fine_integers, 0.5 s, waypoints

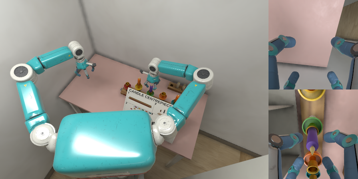R 439 -283 232, 0 0 -100, 26 -97 0, 49, tips 0 -31 123, 32 0 123, 0 31 123, -32 0 123. L 504 170 334, 1 0 -100, -92 -39 -1, 78, tips 0 45 123, 45 0 123, 0 -45 123, -45 0 123. Base. Camera -198 -112 1177, 54 -4 -84, -7 -100 0
43882,-28252,23232,-31138,-4065,45,4944,0,-3136,12285,3159,0,12305,0,3147,12306,-3199,0,12274,50388,16970,33417,-26152,17361,-153,7755,0,4546,12294,4496,0,12283,0,-4549,12303,-4511,0,12293,0,0,0

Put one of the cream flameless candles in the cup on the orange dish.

45615,-35788,25829,-31041,-3971,-69,5017,0,-3146,12283,3230,0,12286,0,3218,12312,-3273,0,12288,50382,17003,33392,-26150,17360,-163,7793,0,4563,12294,4526,0,12285,0,-4600,12300,-4538,0,12295,-6,-3,6
